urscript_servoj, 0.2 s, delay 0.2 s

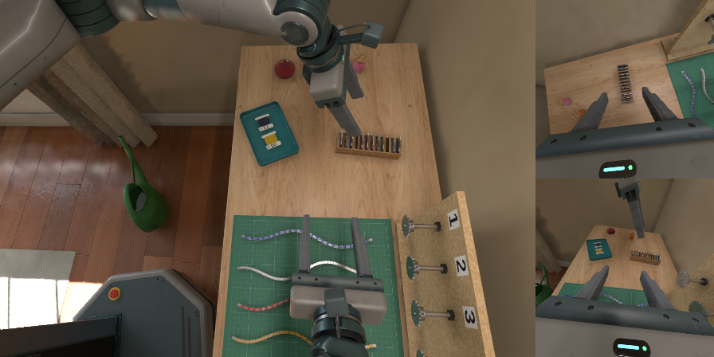R joints 72 13 -81 82 -90 34 -21, 683 218 151, 17 85 -50, 98 -19 0, 74. L joints 85 56 -86 79 83 -63 9, 777 440 153, 44 -12 -89, -27 -96 0, 80. Torso joints 697. Camera 596 107 710, -2 36 -93, 99 -12 -7
servoj([1.2518, 0.2211, -1.4123, 1.4236, -1.5737, 0.5864, -0.3733]) # right
rq_move(108) # right
servoj([1.4855, 0.9721, -1.4931, 1.3854, 1.4518, -1.0995, 0.1506]) # left
rq_move(96) # left
set_torso([0.697])

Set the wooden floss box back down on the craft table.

halt
